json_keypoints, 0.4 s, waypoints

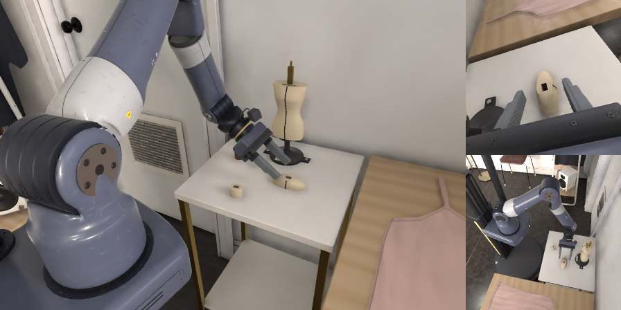R 517 -41 49, 15 -78 -61, -98 -20 1, 62. Base. Camera -46 -388 507, 63 57 -54, 64 -76 -5
{"arm": {"points": [498.3, 52.3, 121.6, 556.6, -33.1, 48.3, 476.5, -49.1, 48.7]}, "base": [0.0, 0.0, 0.000]}

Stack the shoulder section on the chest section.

{"arm": {"points": [502.3, 34.8, 91.7, 560.7, -50.4, 18.3, 480.7, -66.5, 18.7]}, "base": [0.0, -0.1, 0.000]}
